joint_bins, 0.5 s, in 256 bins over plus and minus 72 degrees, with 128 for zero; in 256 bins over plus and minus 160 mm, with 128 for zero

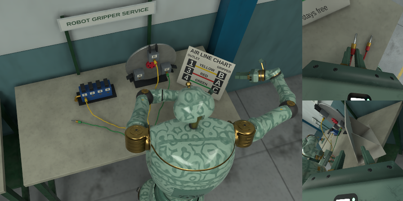R joints 78 67 -88 65 -41 83 -92, 541 -379 179, 30 88 -36, 73 -45 -50, 50. L joints 76 -4 -93 90 83 -84 52, 383 -168 58, 12 -32 -94, -93 -37 0, 14. Torso joints 325. Base. Camera -507 252 1647, 52 -6 -85, -7 -100 3

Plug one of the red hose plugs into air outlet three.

128 128 128 128 128 128 128 115 136 149 130 159 140 120 152 0 128 128 128 128
